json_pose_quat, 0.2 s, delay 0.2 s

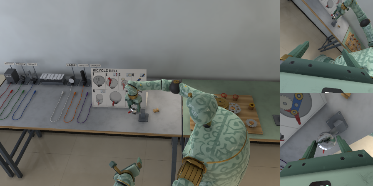R 645 -207 96, 0 0 -100, -100 3 0, 66. L 361 323 311, 37 -72 -59, -64 -66 40, 110. Base. Camera -73 882 1433, 38 -63 -67, -88 -48 -5
{"right": {"position": [0.645, -0.207, 0.096], "rotation": [0.002, 0.695, -0.719, 0.000], "gripper": 0.066}, "left": {"position": [0.361, 0.323, 0.311], "rotation": [0.327, 0.856, -0.254, 0.310], "gripper": 0.110}, "base": [0.000, 0.000, 0.000]}

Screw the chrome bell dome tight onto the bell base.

{"right": {"position": [0.646, -0.207, 0.097], "rotation": [0.003, 0.797, -0.604, 0.000], "gripper": 0.047}}
